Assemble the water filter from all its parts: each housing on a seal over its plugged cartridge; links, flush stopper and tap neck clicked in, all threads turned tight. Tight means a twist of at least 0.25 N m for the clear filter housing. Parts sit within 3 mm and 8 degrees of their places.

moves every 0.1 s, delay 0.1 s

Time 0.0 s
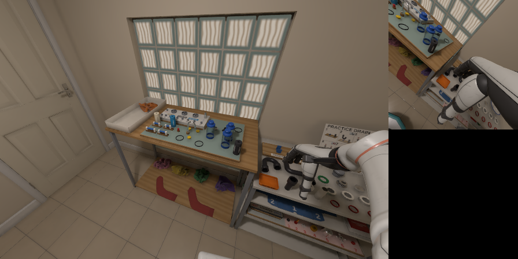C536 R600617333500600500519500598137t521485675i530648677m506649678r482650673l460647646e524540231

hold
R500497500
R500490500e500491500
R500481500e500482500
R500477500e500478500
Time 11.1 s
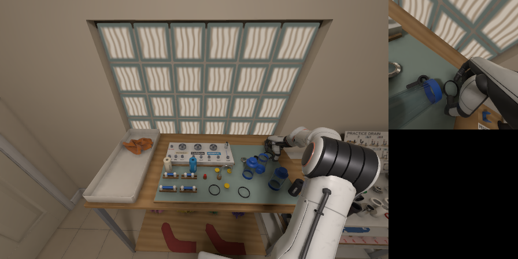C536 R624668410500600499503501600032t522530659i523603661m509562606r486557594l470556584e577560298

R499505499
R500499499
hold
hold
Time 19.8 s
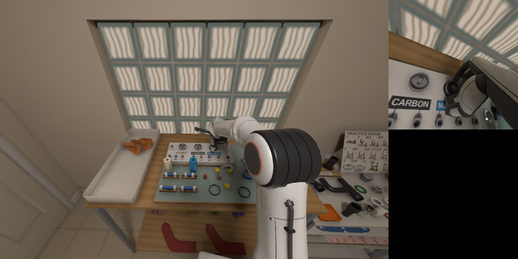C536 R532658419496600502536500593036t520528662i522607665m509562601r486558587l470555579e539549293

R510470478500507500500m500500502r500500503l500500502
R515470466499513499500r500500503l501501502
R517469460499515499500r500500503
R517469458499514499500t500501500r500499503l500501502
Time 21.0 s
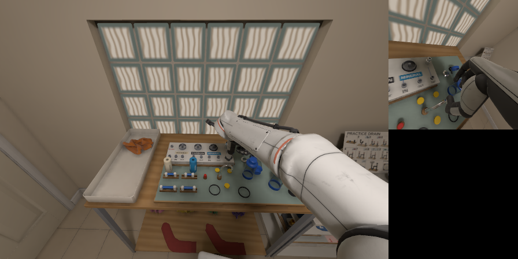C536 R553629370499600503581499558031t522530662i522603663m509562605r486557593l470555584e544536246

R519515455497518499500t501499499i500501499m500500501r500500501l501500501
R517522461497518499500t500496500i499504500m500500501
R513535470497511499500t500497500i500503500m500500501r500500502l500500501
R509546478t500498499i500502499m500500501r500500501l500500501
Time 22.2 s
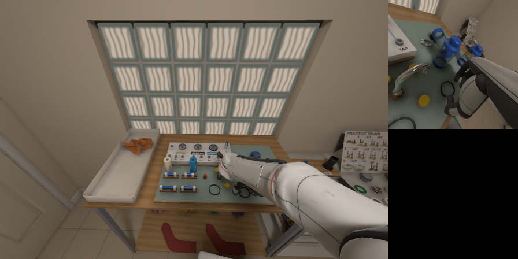C536 R564662345501600500595499532032t522530659i522604661m509562606r486557594l470555585e544536248

hold
hold
hold
R500500500
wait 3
R501501500500500501500
R501502501
R502504502500500501500
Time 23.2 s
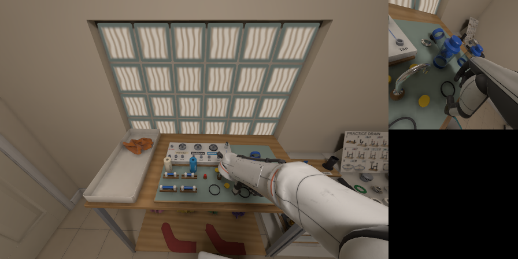C536 R564662345500600500595500532032t522530659i522604661m509562606r486557594l470555585e544536248

R502504502500500501500
R501504501500500501500
R501504501
R501505500
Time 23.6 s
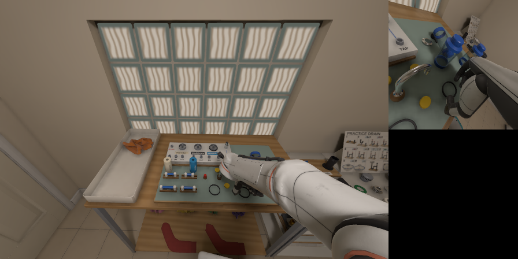C536 R564664346499600500595501532032t522530659i522604661m509562606r486557594l470555585e543536250

R500505500
R500505499
R500505499
R501505499
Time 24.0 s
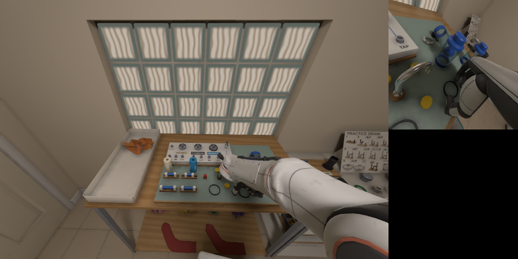C536 R564667346499600500595501532032t522530659i522604661m509562606r486557594l470555585e543536252

R501504500
R501504500
R500505499
R500499499
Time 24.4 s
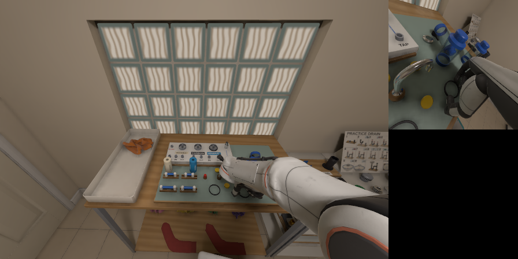C536 R564668346499600500595501532032t522530659i522603660m509562606r486557594l470555585e543536254

Ri500501501
hold
hold
hold
hold
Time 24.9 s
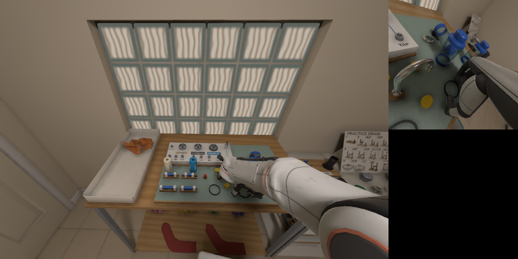C536 R564668346499600500595501532032t522530659i522604661m509562606r486557594l470555585e543536253

R500501500
R500503500t501503496i501497496
Rt501505496i501495496
hold
Rt500501501i500499501m500500499r500500499l500500499
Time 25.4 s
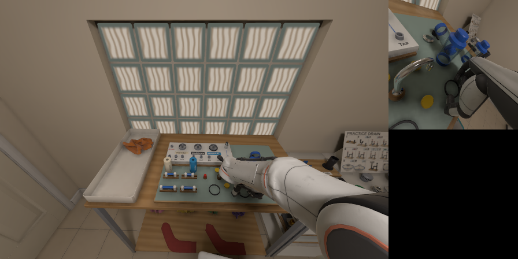C536 R564669346499600500595501532030t523531656i523602657m509562606r486557594l470555585e543536254

Rt499503501i500497501m500500496r500500496l500500497
Rm500499495l501500496
Rt500504500m500500495r500500496l501501496
R500500499m500500495r499500496l501501496
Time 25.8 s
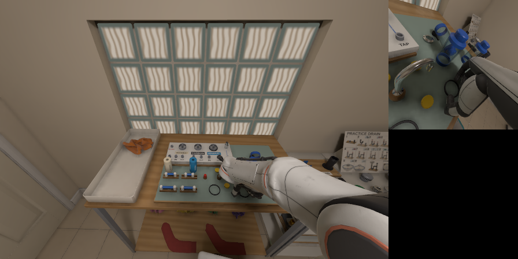C536 R564669346499600500595501532030t523531658i523602658m509562602r486557591l470555582e543536254

Rm500500496r499500496l501501496
R501500499m500500496r500500496
R501499499m500500496r500501496l500501497
hold
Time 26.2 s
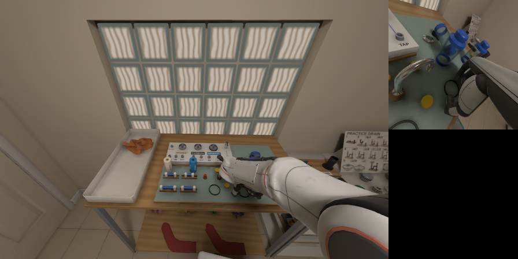C536 R564668346499600500595501532029t523531658i523602659m509562596r486557586l470556578e543536253

R500498500t500504498i500497499m500501497r500501497l500501498
Rm500501497r499502498l500501498
hold
hold
